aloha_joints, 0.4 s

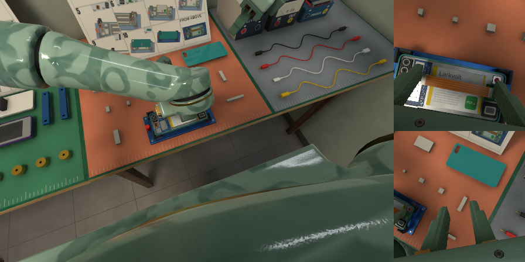R joints 120 67 -107 117 -108 73 -11, 510 -268 192, 34 27 -90, 64 -77 1, 29. L joints 102 -5 -111 105 -148 97 86, 417 -70 53, 44 2 -90, -1 -100 -3, 99. Torso joints 271. Base. Camera 150 -21 480, 38 -15 -91, -36 -93 0
[1.774, -0.087, -1.935, 1.832, -2.582, 1.698, 1.502, 0.90, 2.101, 1.172, -1.876, 2.034, -1.878, 1.282, -0.195, 0.26, 0.271, 0.000, 0.000, 0.000]

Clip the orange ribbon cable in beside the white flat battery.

[1.755, -0.092, -1.935, 1.796, -2.556, 1.685, 1.472, 0.87, 2.101, 1.172, -1.876, 2.034, -1.878, 1.282, -0.195, 0.26, 0.271, 0.000, 0.000, 0.000]
